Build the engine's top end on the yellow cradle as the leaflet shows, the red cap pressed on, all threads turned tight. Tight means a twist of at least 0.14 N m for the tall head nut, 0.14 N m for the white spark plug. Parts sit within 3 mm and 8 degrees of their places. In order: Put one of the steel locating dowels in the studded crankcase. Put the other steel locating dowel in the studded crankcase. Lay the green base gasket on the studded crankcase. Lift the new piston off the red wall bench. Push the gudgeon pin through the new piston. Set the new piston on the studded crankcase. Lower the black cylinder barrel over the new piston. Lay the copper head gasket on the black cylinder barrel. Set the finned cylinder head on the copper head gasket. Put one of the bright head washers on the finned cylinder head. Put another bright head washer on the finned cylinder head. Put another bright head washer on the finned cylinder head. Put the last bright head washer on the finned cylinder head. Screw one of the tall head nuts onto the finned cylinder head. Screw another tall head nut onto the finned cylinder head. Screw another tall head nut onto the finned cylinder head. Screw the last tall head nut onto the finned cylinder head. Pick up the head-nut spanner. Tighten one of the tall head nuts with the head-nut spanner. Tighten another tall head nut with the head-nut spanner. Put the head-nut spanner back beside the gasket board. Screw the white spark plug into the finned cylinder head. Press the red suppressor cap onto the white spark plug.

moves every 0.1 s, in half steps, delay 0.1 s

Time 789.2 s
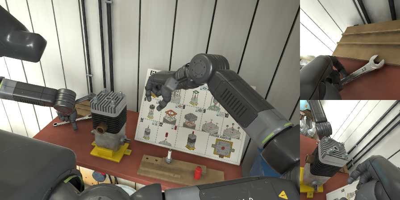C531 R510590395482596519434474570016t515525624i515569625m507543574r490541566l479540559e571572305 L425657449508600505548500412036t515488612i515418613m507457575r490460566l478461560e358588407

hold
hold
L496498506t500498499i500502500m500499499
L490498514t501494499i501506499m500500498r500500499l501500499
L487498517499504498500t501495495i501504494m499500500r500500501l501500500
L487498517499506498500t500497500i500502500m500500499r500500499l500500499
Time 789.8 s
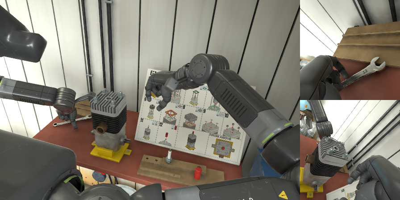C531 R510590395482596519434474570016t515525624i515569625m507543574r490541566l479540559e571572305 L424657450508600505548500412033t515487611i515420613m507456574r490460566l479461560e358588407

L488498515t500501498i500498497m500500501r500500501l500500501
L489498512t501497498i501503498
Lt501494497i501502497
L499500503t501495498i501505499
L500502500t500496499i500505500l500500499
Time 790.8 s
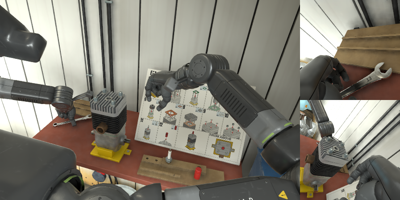C531 R510590395482596519434474570016t515525624i515569625m507543574r490541566l479540559e571572305 L422658454509600504546500411018t516477606i517432608m506457574r490460566l478461559e356589406

Lt501500500
L497498499t500496499i500505498m500500498r500500498l501500499
Lt499500500i500501500m500499500r500500499l501500500
Lt500496499i500503499m500500499r500500499l500500499
L499500498t500499501i499497501m500500501r500500501l500500501
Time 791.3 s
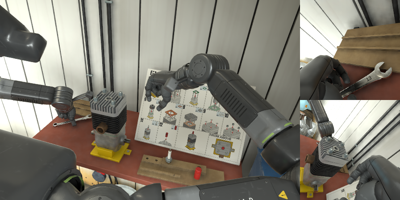C531 R510590395482596519434474570016t515525624i515569625m507543574r490541566l479540559e571572305 L422658454509600504546500411013t517474606i518435607m506456574r490460565l479461559e356589406

L499504498
L499506498
Li500499500
hold
Lt500497500i500503500
Lt501495500i501505500
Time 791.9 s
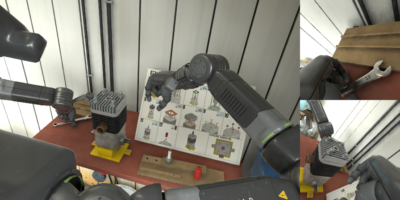C531 R510590395482596519434474570016t515525624i515569625m507543574r490541566l479540559e571572305 L422659454509600504546500411013t517473607i517433608m506457574r490460566l479461560e356590406

Li501505500
Li500505500
Li500505500
Lt500499500i501505500
Lt500498500i501505500
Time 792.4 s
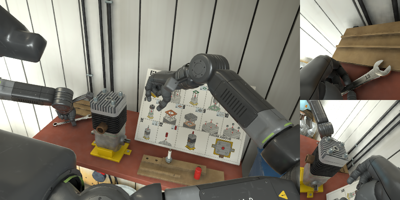C531 R510590395482596519434474570016t515525624i515569625m507543574r490541566l479540559e571572305 L422659454509600504546500411004t518468607i518440608m506457574r490460566l479461560e356590406

Lt500501499i500501499
Lt500498498i500502498m500500499r500500498l500500499
Lt500496497i500504497m500500497r500500497l501500497
hold
Lt500496498i501505498m500500497r500500497l501499497
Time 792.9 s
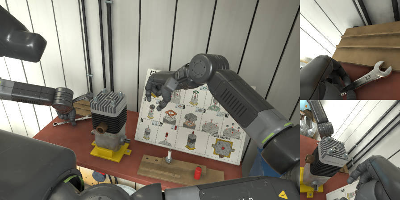C531 R510590395482597519434474570016t515525624i515569625m507543574r490541566l479540559e571572305 L422659454509600504546500411002t518467606i518442608m506457572r490460564l479461558e356590406

Lm500500497r500500497l501499497
Lm500500497
Lm500500497r500500497l500500498
hold
Lm500500497r500499497l500500498
Lt501496498i501506497m500500497l500499498
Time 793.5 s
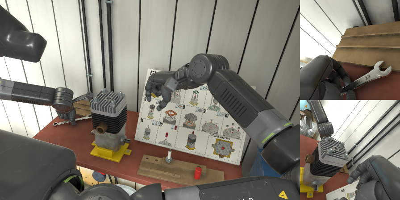C531 R510590395482596519434474570016t515525624i515569625m507543574r490541566l479540559e571572305 L422659454509600504546500411002t518466606i519442608m507456567r490460560l479460554e356590406

Lt501492496i502510495
Lt501490495i502512493m500499498r500499499l500499499
Lt501489495r500499499l500499499
Lm500499498
Lr499499499
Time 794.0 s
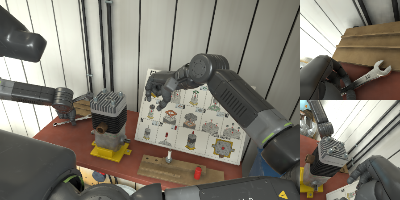C531 R510590395482596519434474570016t515525624i515569625m507543574r490541566l479540559e571572305 L422659454509600504546500411002t518466606i518443607m507456564r490459557l478459552e356590406

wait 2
L497496499
L497492499
L499490498
L500488500
L499486498
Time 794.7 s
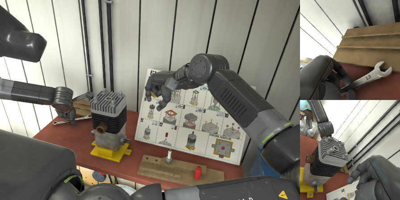C531 R510590395482596519434474570016t515525624i515569625m507543574r490541566l479540559e571572305 L422658454509600504546500411002t518466606i519443607m507455562r490458556l478459551e356589406

L497484499
L497478499
L500472500e500482500
L499474498
L499480498
